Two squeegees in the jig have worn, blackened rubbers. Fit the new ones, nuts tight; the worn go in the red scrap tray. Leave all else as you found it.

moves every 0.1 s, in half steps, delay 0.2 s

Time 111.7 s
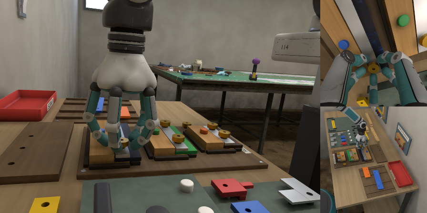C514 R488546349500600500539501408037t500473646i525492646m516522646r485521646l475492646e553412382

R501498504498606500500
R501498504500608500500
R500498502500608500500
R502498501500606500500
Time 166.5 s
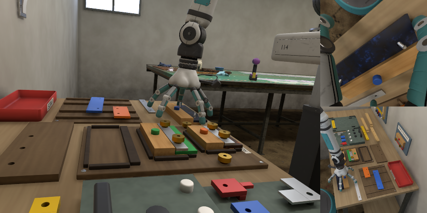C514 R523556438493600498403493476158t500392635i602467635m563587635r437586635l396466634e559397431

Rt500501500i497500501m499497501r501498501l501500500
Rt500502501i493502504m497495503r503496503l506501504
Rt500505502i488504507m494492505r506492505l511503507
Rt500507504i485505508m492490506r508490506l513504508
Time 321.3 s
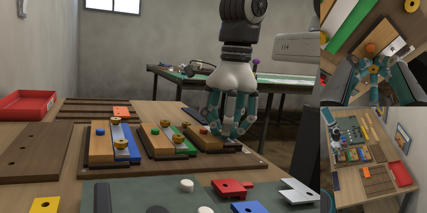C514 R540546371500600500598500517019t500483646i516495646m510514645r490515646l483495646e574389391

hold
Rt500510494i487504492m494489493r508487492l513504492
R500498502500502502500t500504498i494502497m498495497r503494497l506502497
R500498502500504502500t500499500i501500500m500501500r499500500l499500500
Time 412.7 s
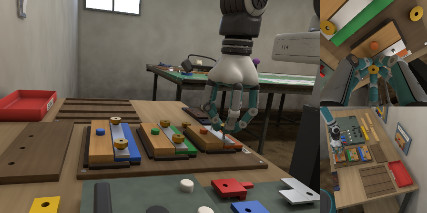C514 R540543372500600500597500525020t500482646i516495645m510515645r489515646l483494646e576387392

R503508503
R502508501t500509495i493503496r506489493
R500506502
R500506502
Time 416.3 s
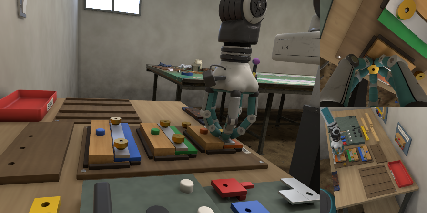C514 R540546372501600500529500596019t500483646i516495645m510514645r489514646l484495646e574389391

R501498504500578500500
R503498503500536502500
hold
R500498502500500500500
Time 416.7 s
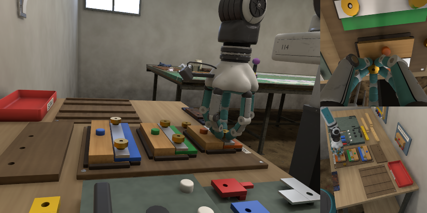C514 R540546372500600500575500566019t500483646i516495645m510514645r489514646l484495646e574389391

Rt500510495i494504497m495491495r505488493l509503495
hold
Rt500505498i497502499m498496498r502494497l504502498
Rt500500499i499500500m500499500r500499500l501500500
R503498503500498500500t500499500i500500499m500500499r500501500l500500499
R503500503500496500500i501500500m500500499l500500499
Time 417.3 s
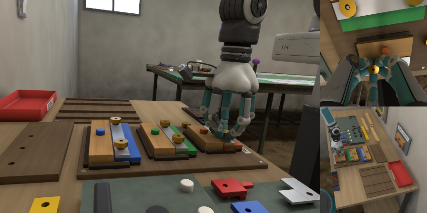C514 R540546372500600500575500566021t500482646i516495646m510515646r489515646l483494646e574389391

R500500502500470500500t500500499i501500499m500501499r500500499l500500499
R500498502500428500500t500499500i502500500m501501500r499501500l499500500
R502498501500402500500t500494500i505498500m504504500r497504500l495499500
R502498501500394500500t500493500i507498500m505505500r496506500l492499500
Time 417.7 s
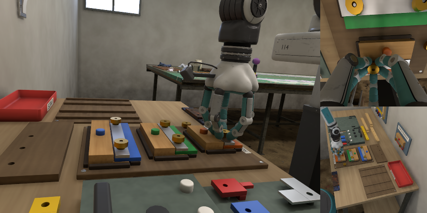C514 R540546372500600500555500583024t500481646i518495645m511517645r488516646l481493646e574389391

R501498504500394500500i506498501m504504501l493499501
R500498502498394500500t500497500l496499501
R500498502498394500500i502499501m501501501
R502498501500394500500
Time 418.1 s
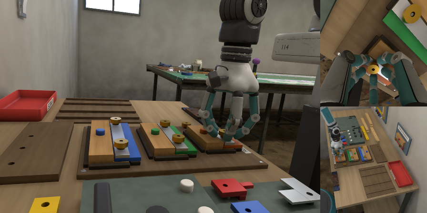C514 R540546372500600500479500598037t500474646i524493646m515521646r484521646l474492646e574389391

R500498502500392500500
R500498502500392500500
R501498504500394500500
R503498503500394500500
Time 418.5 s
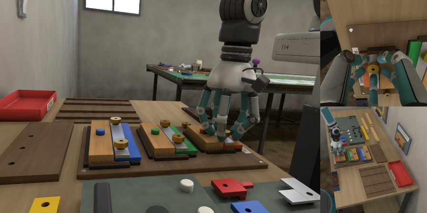C514 R540546372500600500421500562038t500473646i525492646m515521646r484522646l474492646e574389391

R502498501498394500500
R502498501498394500500
R500498502500392500500
R500498502500392500500r501500501
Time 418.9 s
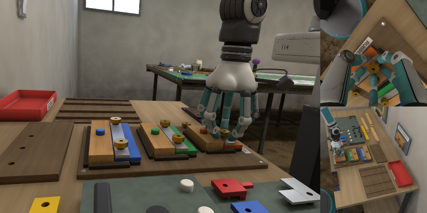C514 R540546372500600499403500477037t500473646i525492646m515521646r484521646l474492646e574389391

R500498502500394500500r500500501
R502498501500394500500
R502498501500392500500
R500498502500392500500
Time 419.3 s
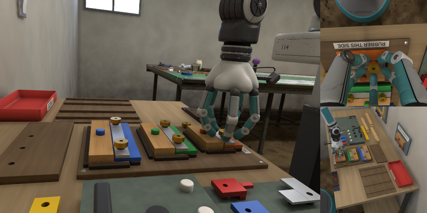C514 R540546372500600500448500414038t500473646i525492646m515521646r484522647l474492646e574389391

R501498504499394502500
R501498504498394500500
R502498501500394500500
R502498501500394500500t500502501i497501500m498498500r502497500l503501500
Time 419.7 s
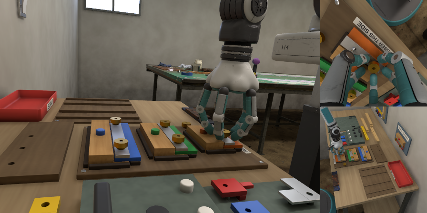C514 R540546372500600499525499403038t500473646i525492646m515521646r484522647l474492646e574389391

R502498501500392502500t500506501i494502500m496495500r505494500l506502500
R500498502500414502500t500509500i491503500m494492500r506492500l509503500
R500498502500456500500t500506500i495501500m497496500r504495500l505501500
Rt500506500i495501500m497496500r503495500l505502500
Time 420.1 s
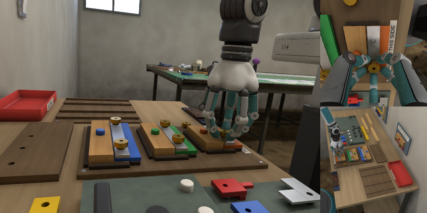C514 R540546372500600500581500441030t500477647i522493647m513519647r487518647l478493647e574389391

R500500502498502500500t500502499i497501498m498497498r502497498l503501498
R500500502500524500500t500505497i492503496m495493496r505493495l508503496
R500498502500564500500t500508495i487504492m492489492r508489492l512504493
R500498502500594500500
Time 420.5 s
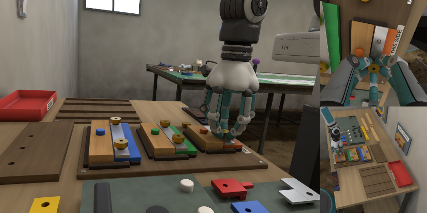C514 R540546372500600500583500445021t500482647i518494647m511515647r490514647l482495646e574389391

R503498503500606500500t500508495i487504492m491488492r508489492l513503493
R503498503500606500500t500510494i485505491m490487491r509487491l515504491
R500498502500606500500i484505490m489487490r510486490l516504490
R500498502500608500500i484505491
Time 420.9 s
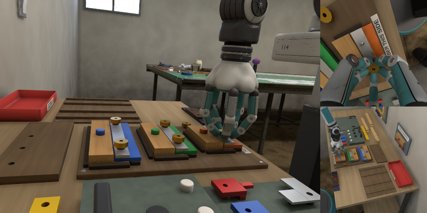C514 R540546372500600500533500406019t500483646i517495646m511514646r490514646l483495646e574389391

R502498501500608500500
R503498503500606500500t500511494r510487491l515505491
R501496504500606500500
R500496502500608500500
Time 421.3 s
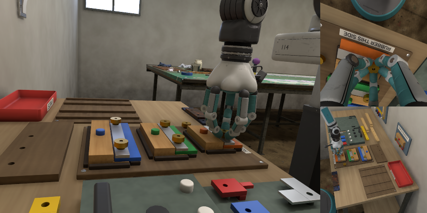C514 R540546372500600500447500415018t500483646i517495646m511514646r490513646l483494645e574389391

R500498502500608500500
R502498501500606500500
R502498501498606500500
R501498504498608500500
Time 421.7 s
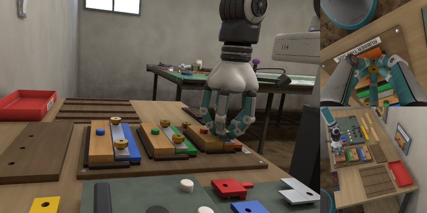C514 R540546372500600500405500469018t500483646i517495646m511514646r490513646l483495645e574389391

R501498504500608500500
R500496502500606500500
R500498502500606500500
R500498502500608500500m488488491l516504491
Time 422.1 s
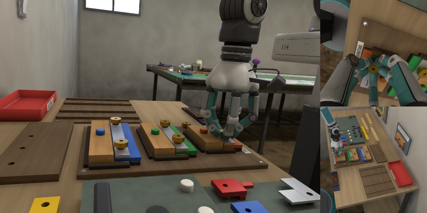C514 R540546372500600500411500547018t500483646i517495646m511514646r490513646l483495646e574389391

R500498502500608500500
R500496502500606500500
R500498502500606500500
R502498501500606500500
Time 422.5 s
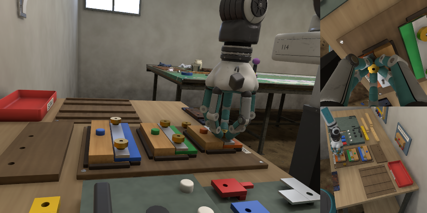C514 R540546372500600500472500596018t500483646i517495646m510514646r490513646l483494646e574389391

R500498502500608500500
R500498502500608500500
R501498504500594500500
R500498502500554500500
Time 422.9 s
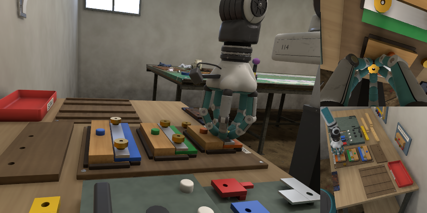C514 R540546372500600500557500582018t500483645i517495646m510514646r490513646l483494646e574389391

hold
Rt500508496i487502493m491490493r508490493l512504493
Rt500506497i489502494m492492494r507492494l510504494
Rt500504498i493501496m494495496r505494496l507503496
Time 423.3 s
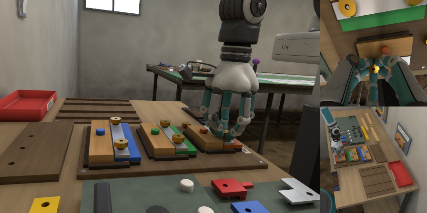C514 R540546372500600500575500566019t500483646i517495646m510515646r490514646l483494646e574389391

Rt500501499i498501499m499499499r501498499l502500499
R502496501500498500500t500500499i501500500m501500500r500499500l500499500
Rt500499500r500500499
R501498504500484500500m500500499r500500499l500499500
R501498504500446502500t500499500i500500499r500501500l499500500
R502498501499410502500t500496500i503499500m502503500r498503500l497499500
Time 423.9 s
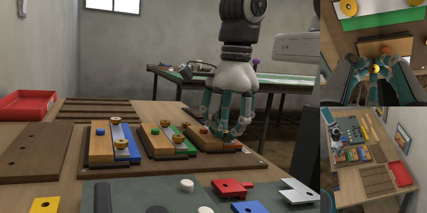C514 R540546372501600500571500570022t500481646i519495646m511516646r488515646l482493646e574389391

R502498501498396500500t500493500i507497500m504505501r496507500l493499500
R501498504500394500500m504505501r496508500l494499501
R501498504500392500500r497505500l496499500
R502498501500392500500
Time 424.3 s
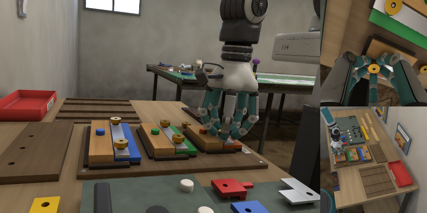C514 R540546372500600500508500600034t500475646i524493646m514520646r485520646l476492646e574389391

R502498501500394500500t500499501m501501500l499500500
R502498501500394500500
R500500502500394500500
R500500502500394500500r500499500
